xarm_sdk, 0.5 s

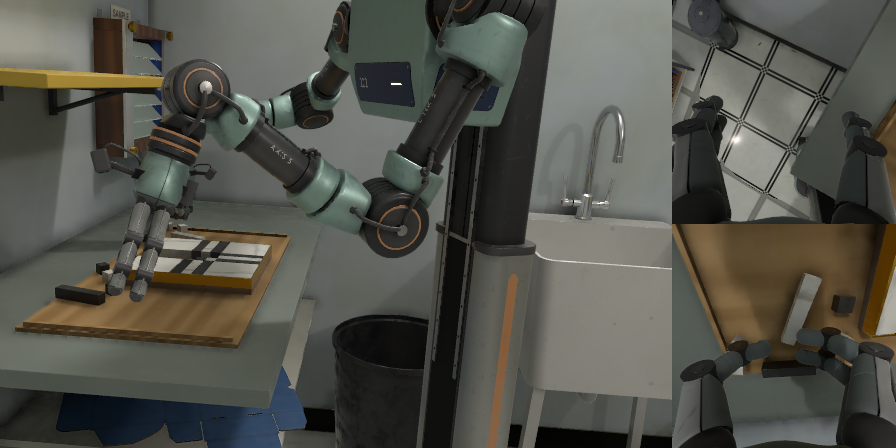R 391 -542 63, -1 1 -100, 43 90 0, 24, tips 0 -22 130, 12 20 130, -12 20 130. L 546 243 176, 36 16 -92, 3 -99 -16, 126, tips 0 75 145, 12 -74 147, -12 -74 147. Base. Camera 562 973 410, -35 -91 -22, -94 34 6
right.set_servo_cartesian([391.2, -542.3, 62.9, 179.8, -0.6, 154.4])
right.set_gripper_position(164)
right.move_thumb(0.0, -21.6, 129.6)
right.move_index(11.5, 20.1, 130.5)
right.move_middle(-11.5, 19.6, 130.4)
left.set_servo_cartesian([545.7, 242.6, 175.6, -170.3, -20.9, -1.8])
left.set_gripper_position(850)
left.move_thumb(0.0, 75.1, 145.4)
left.move_index(11.5, -74.1, 146.5)
left.move_middle(-11.5, -74.1, 146.5)
base.move(0.0, 0.0, 0.0)

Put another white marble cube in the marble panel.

right.set_servo_cartesian([416.4, -639.6, 41.8, 180.2, -0.4, 145.8])
right.set_gripper_position(165)
right.move_thumb(0.0, -21.4, 129.4)
right.move_index(11.5, 19.4, 130.4)
right.move_middle(-11.5, 19.7, 130.3)
left.set_servo_cartesian([545.8, 242.7, 175.3, -170.2, -20.9, -1.8])
